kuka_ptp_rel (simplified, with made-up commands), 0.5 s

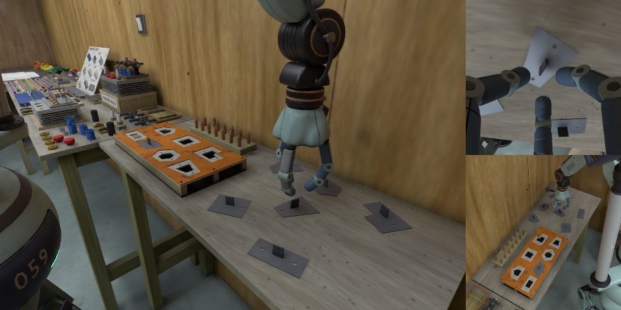R joints -16 37 102 -4 34 88, 469 141 27, 0 0 -100, 35 -93 0, 29, tips 0 -23 146, 20 11 146, -19 11 147. Torso joints 279. Base. Camera 343 -292 289, 2 91 -42, 100 -3 -2

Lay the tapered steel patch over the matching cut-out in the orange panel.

PTP_REL {A1 0.09, A2 1.84, A3 -0.51, A4 -0.12, A5 -1.32, A6 1.30}
GRIP(17.1)
SET_thumb({thumb_x 0.0, thumb_y 4.8, thumb_z -0.8})
SET_index({index_x -4.9, index_y -3.4, index_z -1.6})
SET_middle({middle_x 6.3, middle_y -3.1, middle_z -1.6})
